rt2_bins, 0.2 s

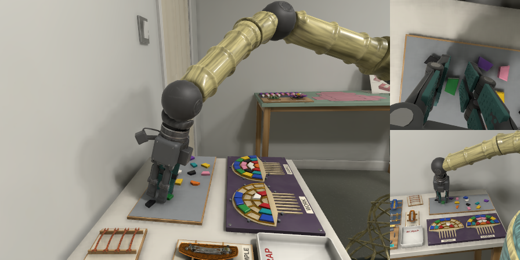R 863 246 34, 30 -5 -95, -18 -98 0, 26. Camera 689 742 338, 16 -94 -29, -99 -15 -4

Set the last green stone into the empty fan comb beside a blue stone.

0 128 127 128 128 128 128 196
